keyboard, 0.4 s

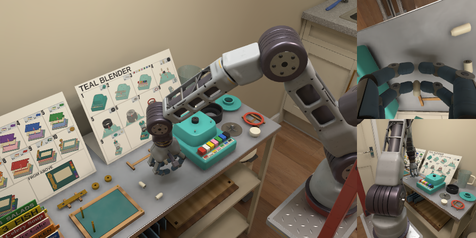R -13 878 812, 11 98 17, -87 17 -46, 5, tips 19 -11 131, 18 11 131, -18 13 132, -18 -13 132. Base. Camera 924, 2 63 77, 100 -2 0

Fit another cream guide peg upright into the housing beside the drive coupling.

> d11 r41 w53 i11 q33 l26 x1 middle 0 -1 -1 ring 0 1 -2
